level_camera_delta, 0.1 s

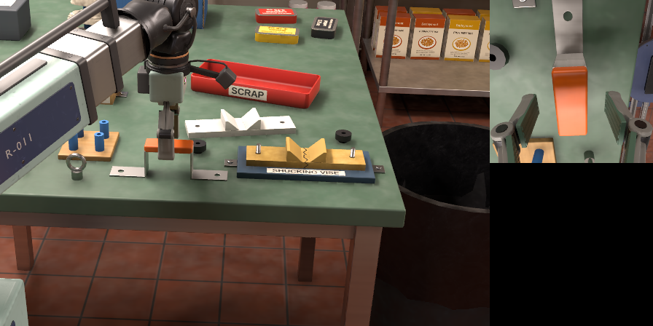R -102 594 1193, 0 100 0, -2 0 -100, 68. Base. Camera 653, 2 46 89, 100 -4 0

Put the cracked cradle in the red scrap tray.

R530471505500500500500 B500500500
